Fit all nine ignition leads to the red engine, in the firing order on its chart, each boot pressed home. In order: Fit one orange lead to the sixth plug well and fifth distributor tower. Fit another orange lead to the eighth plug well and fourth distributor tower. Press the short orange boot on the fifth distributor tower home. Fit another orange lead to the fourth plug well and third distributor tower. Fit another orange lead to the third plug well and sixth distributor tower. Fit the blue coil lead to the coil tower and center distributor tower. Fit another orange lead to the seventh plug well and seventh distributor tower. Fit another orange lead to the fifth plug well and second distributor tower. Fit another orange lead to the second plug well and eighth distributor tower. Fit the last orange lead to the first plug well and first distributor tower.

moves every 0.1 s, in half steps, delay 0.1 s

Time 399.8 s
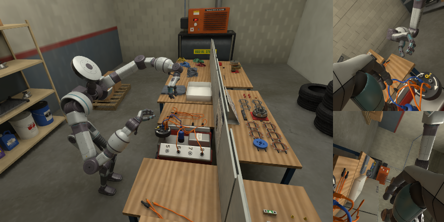C531 R460710580587518546456484588022t522537653i534579654m509579654e347767492 L510684616510599487546507589045t521475653i534409654m509410654e430630708

L498490500521486519500
L498492500518490515500
L500494502512494508500
L500498502504498502500
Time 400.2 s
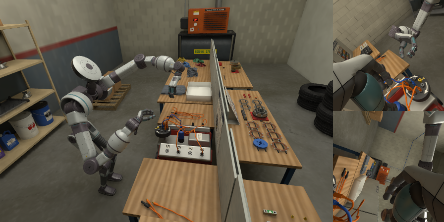C531 R460710580587518546456484588022t522537653i534579654m509579654e347767492 L509682616500600499539501592045t521475653i534409654m509410654e431627701

hold
hold
hold
hold
L500500500
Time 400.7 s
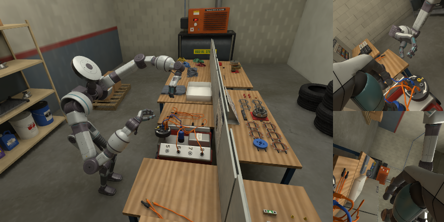C531 R460710580587518546456484588022t522537653i534579654m509579654e347767492 L509682617500600500539500592045t521475653i534409654m509410654e431626700

L500498502
hold
hold
hold
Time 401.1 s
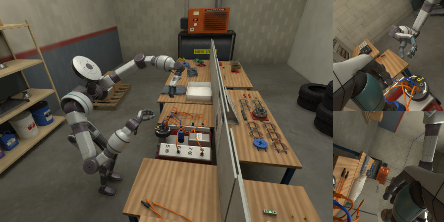C531 R460710580587518546456484588022t522537653i534579654m509579654e347767492 L509682617500600500539500592045t521475653i534409654m509410654e431626700

hold
B500499500
B500497500
B501494500
B501491500
B501488500
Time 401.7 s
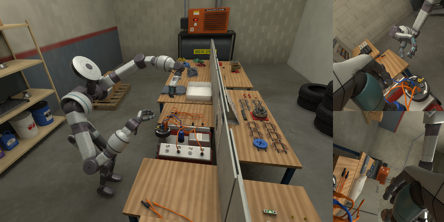C531 R460710578587518546456484588022t522537653i534579654m509579654e346767490 L509682615500600500539500592045t521475653i534409654m509410654e431626698

B501486501
L498500498 B502484501
B502482501
B502479500
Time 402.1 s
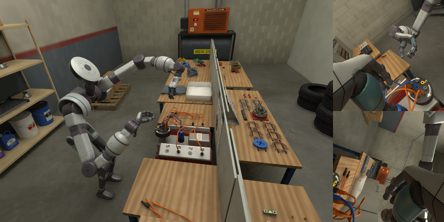C531 R459710572587518547456484588022t522537653i534579654m509579654e346767484 L508682608500600500538500592045t521475653i534409654m509410654e430626692

B502477500
B503475501
B503473501
B503471501
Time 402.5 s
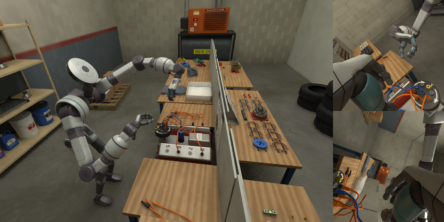C531 R459710561586518547456484588022t522537653i534579654m509579654e345767473 L507682598500600500538500592045t521475653i534409654m509410654e429626682

B503469501
B504468501
B504466501
B504465501
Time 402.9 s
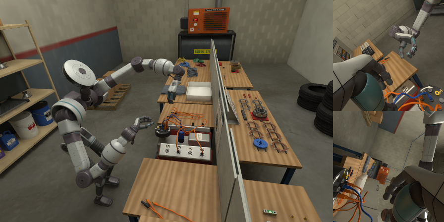C531 R458710548586518547456484588022t522537653i534579654m509579654e345767460 L506682585500600500538500592045t521475653i534409654m509410654e428626668

B504463501
B504462501
B504461501
B504461501
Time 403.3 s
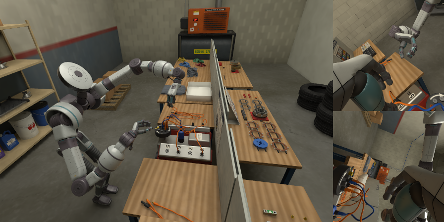C531 R457710533586518547455484588022t522537653i534579654m509579654e344767444 L505682570500600500538500593045t521475653i534409654m509410654e427626653

B504460501
B504459501
B504459501
B504459502
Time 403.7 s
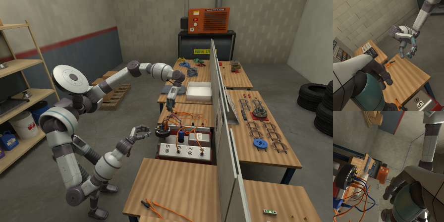C531 R455710516586518548455484588022t522537653i534579654m509579654e343767427 L503682553500600500537500593045t521475653i534409654m509410654e425626636

B504458502
B505458501
B505459501
B504460501
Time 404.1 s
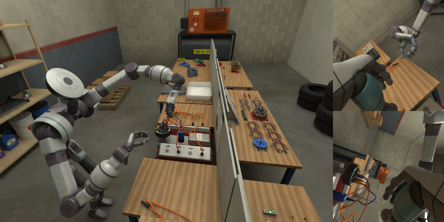C531 R454710499586518548455484588022t522537653i534579654m509579654e342767409 L502682536500600500537500593045t521475653i534409654m509410654e423626619

B504460501
B504461501
B504462501
B504463501
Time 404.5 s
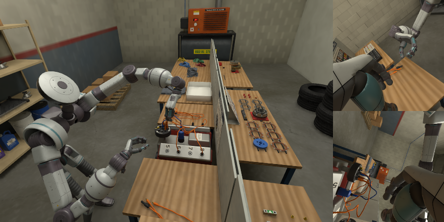C531 R453710483586518548454484587022t522537653i534579654m509579654e341767393 L501682520500600500537500593045t521475653i534409654m509410654e422626603

B504464501
B504465501
B503466501
B503468501
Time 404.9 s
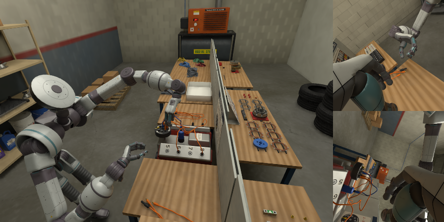C531 R452710468586518548454483587022t522537653i534579654m509579654e341767378 L500682506500600500536500593045t521475653i534409654m509410654e421626588

B503470501
B503472501
B503474501
B503476501
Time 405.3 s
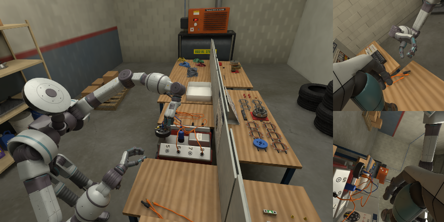C531 R452710456585518549454483587022t522537653i534579654m509579654e340767366 L499682494500600500536500593045t521475653i534409654m509410654e420626576

B502478501
B502480500
B502483500
B502485500
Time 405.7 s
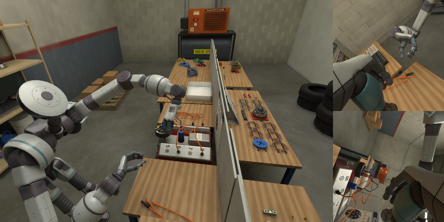C531 R451710449585518549454483587022t522537653i534579654m509579654e340767359 L499682487500600500536500593045t521475653i534409654m509410654e419626570

B501488501
B501490501
B501492500
B500495500
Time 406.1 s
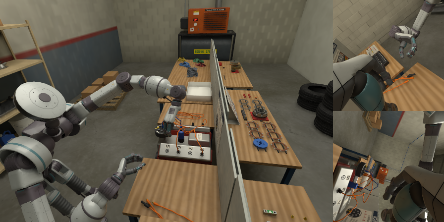C531 R451710444585518549454484587022t522537653i534579654m509579654e340767353 L498682482500600500536500593045t521475653i534409654m509410654e419626564

hold
hold
hold
hold
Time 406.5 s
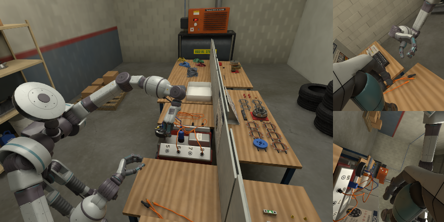C531 R451710444585518549454484587022t522537653i534579654m509579654e340767353 L498682482500600500536500593045t521475653i534409654m509410654e418626563

hold
hold
hold
hold
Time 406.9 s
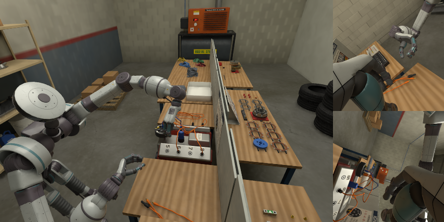C531 R451710443585518549454483587022t522537653i534579654m509579654e340767353 L498682481500600500536500593045t521475653i534409654m509410654e419626563

hold
hold
Lt500506501i498492502m499507496
Lt500519502i495479503m498522481
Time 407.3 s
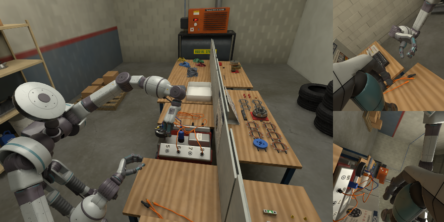C531 R451710444585518549454484587022t522537653i534579654m509579654e340767353 L498682482500600500536500593046t521476653i534407655m509411653e418626563

Lt500531500i494469500m499534459
Lt500532498i491471497m500528452
Lt501522497i493482496m501513461
Li494492498m501503483
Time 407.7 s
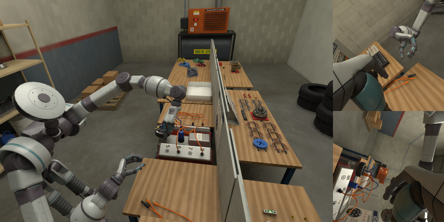C531 R451710444585518549454484587022t522537653i534579654m509579654e340767353 L498682482500600500536500593081t521511653i524373654m508446602e418626563

Lm501501493
Li499500500m500500496
R498500498500502502500t500497500i500503500m500503500 L498508494t500498501i500502501
R496504490498510510500t500493500i500507500m500506500 L497528478t500495501i500504501m500499498
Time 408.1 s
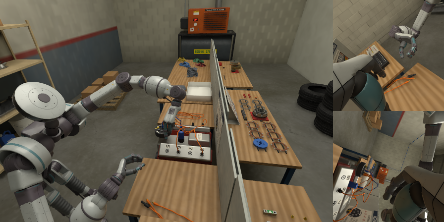C531 R451710443585519549454483587023t522536653i534580654m509580654e340767353 L498682481500600500536500593084t522514652i522372653m508446594e419626563

R493506480497516518500t500490500i500510500m500509500 L495552460t500491501i500508501
R489508472495522524500t500489500i500511500m500511500 L492572444t500489501i500509501
R489510470495524528500t500492500 L490582436t500488500i500510500
R489510470495526530500 L490584436t500492500i500510500
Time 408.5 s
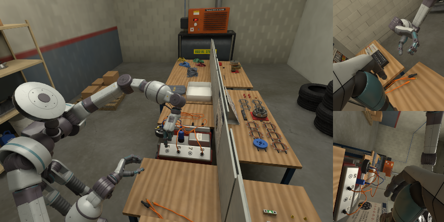C531 R449712438587534535471480593046t521525653i534592654m509592654e337763346 L497696471500600500536500593067t522502655i522383655m508446593e422631559

R489510472493526530500 L492582438i500510500e521526467
R489510472493526528500 L490584438t499499498i499510498
R489510470495526528500 L490584438500502500500t499495500i500511493
R491512470495526530500 L490584436t500491500i502511487
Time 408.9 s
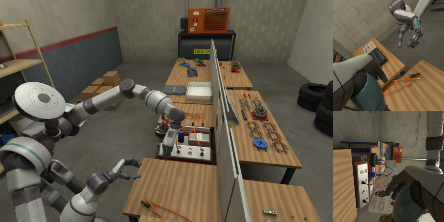C531 R447715431583553516493481598049t521523653i534593654m509593654e338758341 L495714457499600501536500593054t521496653i521398652m508446593e427637551

R491510470495526530500 L492584436t500491499i503510484
R493512470495526530500 L492586436498500498500t501490492i503509487
R493510470495526530500 L492584436t502489484i502509493
R491510472493526530500 L490582436t502489482i501509498
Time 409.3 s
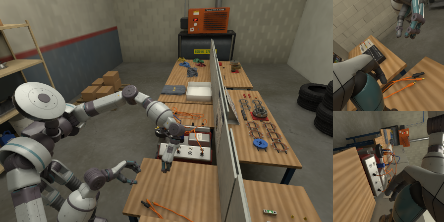C531 R445718424573568501513484598049t521523653i534593654m509593654e342755340 L493730445500600500537500593037t522485649i525409636m508446593e431644544

R491510472493526530500 L488582436t501491487i500505500e516540448
R493512470493526528500 L490584436t500491494i500504500e516544443
R495512470495524528500 L492584436t500490498e514550442
R495510476495520524500 L490586436500502500500t501499502i501504499m500500499e510554440
